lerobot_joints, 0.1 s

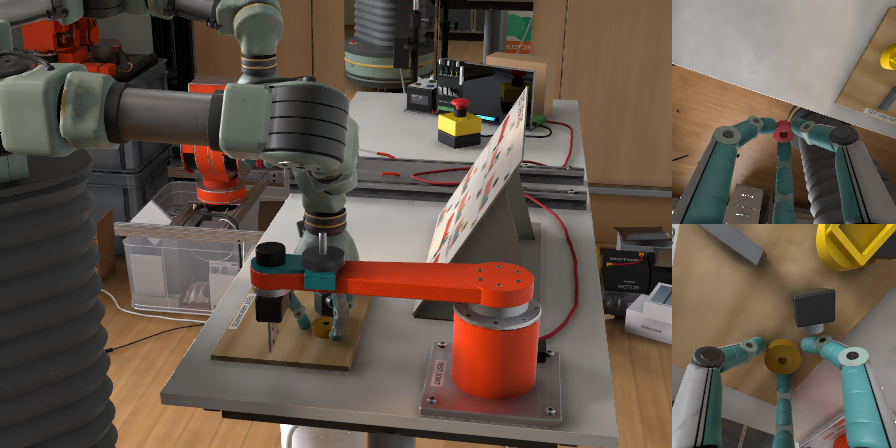R joints 92 52 -121 105 -117 72 -99, 456 -314 24, 0 0 -100, 68 -73 0, 47, tips 0 -32 146, 27 15 147, -27 16 147. L joints 99 8 -107 68 -104 94 -61, 580 20 169, 0 0 -100, 0 -100 0, 21, tips 0 18 146, 16 -9 146, -16 -9 147. Torso joints 371. Base. Camera -361 -1359 723, 58 72 -38, 78 -63 -1
{"right_j1.pos": 91.6, "right_j2.pos": 52.3, "right_j3.pos": -120.5, "right_j4.pos": 104.6, "right_j5.pos": -117.4, "right_j6.pos": 72.4, "right_j7.pos": -99.4, "right_grip.pos": 33, "right_thumb_x.pos": 0.0, "right_thumb_y.pos": -31.7, "right_thumb_z.pos": 146.5, "right_index_x.pos": 26.9, "right_index_y.pos": 15.3, "right_index_z.pos": 146.9, "right_middle_x.pos": -27.1, "right_middle_y.pos": 15.9, "right_middle_z.pos": 146.8, "left_j1.pos": 98.9, "left_j2.pos": 7.6, "left_j3.pos": -107.3, "left_j4.pos": 68.0, "left_j5.pos": -103.9, "left_j6.pos": 94.0, "left_j7.pos": -60.5, "left_grip.pos": 15, "left_thumb_x.pos": 0.0, "left_thumb_y.pos": 18.1, "left_thumb_z.pos": 146.2, "left_index_x.pos": 16.3, "left_index_y.pos": -9.2, "left_index_z.pos": 146.5, "left_middle_x.pos": -16.2, "left_middle_y.pos": -9.1, "left_middle_z.pos": 146.5, "t1.pos": 371.0, "forward.pos": 0.0, "left.pos": 0.0, "turn_left.pos": 0.0}

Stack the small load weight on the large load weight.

{"right_j1.pos": 91.6, "right_j2.pos": 52.3, "right_j3.pos": -120.5, "right_j4.pos": 104.6, "right_j5.pos": -117.3, "right_j6.pos": 72.4, "right_j7.pos": -99.4, "right_grip.pos": 26, "right_thumb_x.pos": 0.0, "right_thumb_y.pos": -26.7, "right_thumb_z.pos": 146.4, "right_index_x.pos": 21.9, "right_index_y.pos": 12.3, "right_index_z.pos": 146.9, "right_middle_x.pos": -22.1, "right_middle_y.pos": 12.9, "right_middle_z.pos": 146.8, "left_j1.pos": 98.9, "left_j2.pos": 7.6, "left_j3.pos": -107.3, "left_j4.pos": 68.0, "left_j5.pos": -103.9, "left_j6.pos": 94.0, "left_j7.pos": -60.6, "left_grip.pos": 4, "left_thumb_x.pos": 0.0, "left_thumb_y.pos": 10.1, "left_thumb_z.pos": 142.6, "left_index_x.pos": 7.1, "left_index_y.pos": -3.3, "left_index_z.pos": 142.3, "left_middle_x.pos": -7.1, "left_middle_y.pos": -3.3, "left_middle_z.pos": 141.4, "t1.pos": 371.0, "forward.pos": 0.0, "left.pos": 0.0, "turn_left.pos": 0.0}
